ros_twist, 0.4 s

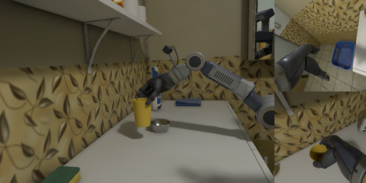R 469 -663 159, 71 -1 -70, -1 -100 0, 67, tips 15 7 124, 21 89 125, 4 87 125, -12 83 122, -27 84 109. L 550 -28 249, 0 0 -100, -100 0 0, 96, tips 15 12 123, 21 -106 124, 4 -106 125, -13 -107 122, -28 -104 102. Camera 831 0 304, -45 -88 -15, -88 46 -6

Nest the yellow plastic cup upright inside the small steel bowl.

right_twist: {linear: {x: -0.199, y: -0.080, z: -0.007}, angular: {x: 0.00, y: 0.00, z: -0.41}}
right_gripper: {position: 0.052}
right_thumb: {thumb_x: 0.000, thumb_y: 0.000, thumb_z: 0.000}
right_index: {index_x: 0.000, index_y: 0.000, index_z: 0.000}
right_middle: {middle_x: 0.000, middle_y: 0.000, middle_z: 0.000}
right_ring: {ring_x: 0.000, ring_y: 0.000, ring_z: 0.000}
right_little: {little_x: 0.000, little_y: 0.000, little_z: 0.000}
left_twist: {linear: {x: 0.000, y: 0.000, z: 0.000}, angular: {x: 0.00, y: 0.00, z: 0.00}}
left_gripper: {position: 0.096}
left_thumb: {thumb_x: 0.000, thumb_y: 0.000, thumb_z: 0.000}
left_index: {index_x: 0.000, index_y: 0.000, index_z: 0.000}
left_middle: {middle_x: 0.000, middle_y: 0.000, middle_z: 0.000}
left_ring: {ring_x: 0.000, ring_y: 0.000, ring_z: 0.000}
left_little: {little_x: 0.000, little_y: 0.000, little_z: 0.000}
